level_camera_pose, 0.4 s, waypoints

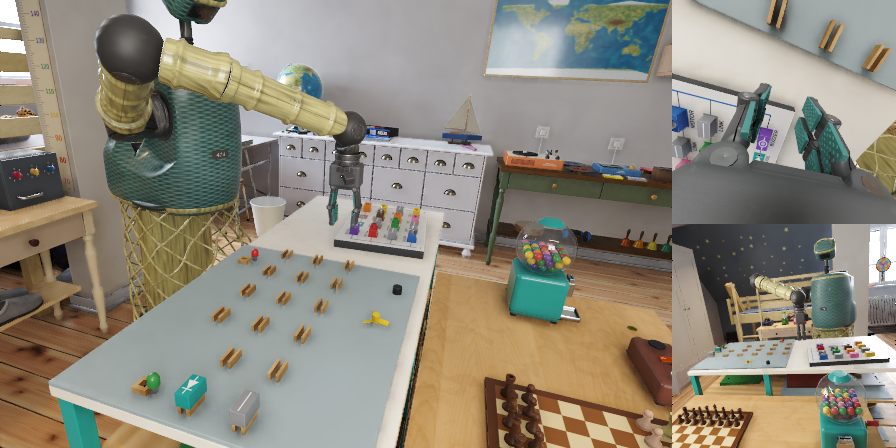R 37 340 986, 0 100 1, -97 0 24, 44. Base. Camera 441, 2 34 94, 100 -5 0
R509585497500600501403500524044 B500500500

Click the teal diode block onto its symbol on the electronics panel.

R496585461500600500403500526044
